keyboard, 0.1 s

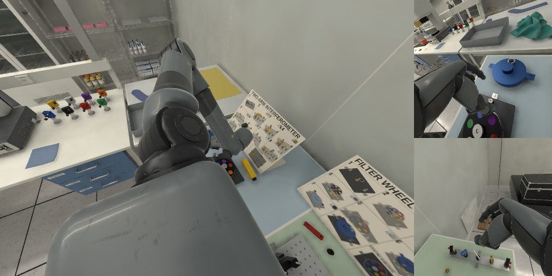R 516 362 -527, 60 77 22, 33 1 -94, 19, tips 17 22 123, 26 71 125, 6 44 75, -13 40 66. L 69 627 427, 11 97 20, 92 -2 -38, 44, tips 17 -6 124, 27 -88 125, 6 -44 75, -13 -40 67. Base. Head 66 53. Camera 760, 0 79 61, 100 0 0

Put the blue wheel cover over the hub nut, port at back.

L> a6 f7 w22 i3 l2 x11 thumb 0 -2 0 index 0 2 0
